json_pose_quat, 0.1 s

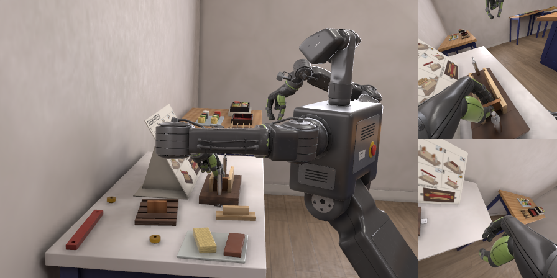R 401 -339 234, 1 3 -100, 97 -26 0, 22, tips 15 28 124, 24 65 126, 7 65 125, -10 40 66, -22 39 60. L 395 51 72, -36 -24 -90, -47 88 -4, 4, tips 15 -37 124, 23 -57 125, 6 -56 126, -10 -43 56, -22 -42 51. Base. Camera -461 1305 528, 57 -79 -21, -81 -59 2
{"right": {"position": [0.401, -0.339, 0.234], "rotation": [0.010, -0.792, -0.610, -0.012], "gripper": 0.022, "thumb": [0.015, 0.028, 0.124], "index": [0.024, 0.065, 0.126], "middle": [0.007, 0.065, 0.125], "ring": [-0.010, 0.040, 0.066], "little": [-0.022, 0.039, 0.060]}, "left": {"position": [0.395, 0.051, 0.072], "rotation": [0.208, 0.231, -0.948, 0.074], "gripper": 0.004, "thumb": [0.015, -0.037, 0.124], "index": [0.023, -0.057, 0.125], "middle": [0.006, -0.056, 0.126], "ring": [-0.010, -0.043, 0.056], "little": [-0.022, -0.042, 0.051]}, "base": [0.000, 0.000, 0.000]}

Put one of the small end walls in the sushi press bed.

{"right": {"position": [0.400, -0.339, 0.234], "middle": [0.007, 0.066, 0.125], "little": [-0.021, 0.039, 0.060]}, "left": {"position": [0.395, 0.051, 0.075], "gripper": 0.008, "thumb": [0.015, -0.034, 0.124], "index": [0.023, -0.060, 0.125], "middle": [0.006, -0.059, 0.126], "little": [-0.021, -0.042, 0.051]}}
